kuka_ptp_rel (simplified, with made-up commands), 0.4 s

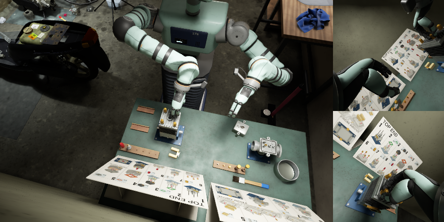R joints 128 32 -95 90 112 -95 129, 540 38 205, -1 0 -100, 97 -24 -1, 5, tips 11 30 104, 20 48 106, 5 47 105. L joints 38 64 6 132 84 -92 60, 508 260 242, 41 -13 -90, -86 26 -43, 37, tips 12 -14 105, 17 -64 105, 4 -64 106. Torso joints 186. Base. Camera 933 94 969, -45 -12 -89, -24 97 -1

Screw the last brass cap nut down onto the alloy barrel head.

R: PTP_REL {A1 7.66, A2 -16.42, A3 -15.24, A4 -23.65, A5 34.20, A6 -17.90, A7 31.77}
R: GRIP(6.3)
R: SET_thumb({thumb_x -2.3, thumb_y -13.3, thumb_z 3.9})
R: SET_index({index_x 1.4, index_y 7.3, index_z 2.1})
R: SET_middle({middle_x -0.1, middle_y 6.0, middle_z 2.4})
L: PTP_REL {A1 0.33, A2 0.01, A3 -0.35, A4 0.01, A5 -0.08, A6 -0.14, A7 0.26}
L: GRIP(37.1)
